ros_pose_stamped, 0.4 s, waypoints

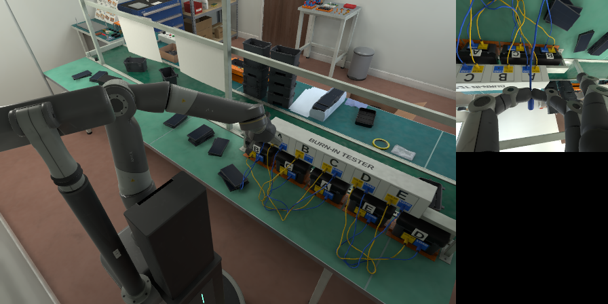R -24 -535 1134, 18 -61 -77, 98 13 13, 0, tips 0 -13 158, 30 95 176, 0 7 161, -30 103 174. Base. Camera -519 213 1868, 51 -53 -68, -74 -67 -3
pose: {position: {x: -0.0236, y: -0.5354, z: 1.1336}, orientation: {x: 0.636, y: 0.695, z: -0.172, w: 0.289}}
gripper: {position: 0.0000}
thumb: {thumb_x: 0.0000, thumb_y: -0.0128, thumb_z: 0.1583}
index: {index_x: 0.0303, index_y: 0.0950, index_z: 0.1765}
middle: {middle_x: 0.0000, middle_y: 0.0075, middle_z: 0.1609}
ring: {ring_x: -0.0303, ring_y: 0.1027, ring_z: 0.1736}
base: {forward: 0.0000, left: 0.0000, turn_left: 0.000}

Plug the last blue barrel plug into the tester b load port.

pose: {position: {x: -0.0560, y: -0.5425, z: 1.1088}, orientation: {x: 0.638, y: 0.703, z: -0.152, w: 0.273}}
thumb: {thumb_x: 0.0000, thumb_y: -0.0014, thumb_z: 0.1512}
index: {index_x: 0.0303, index_y: 0.0943, index_z: 0.1766}
middle: {middle_x: 0.0000, middle_y: -0.0119, middle_z: 0.1477}
ring: {ring_x: -0.0303, ring_y: 0.1082, ring_z: 0.1695}
base: {forward: 0.0000, left: 0.0000, turn_left: 0.001}
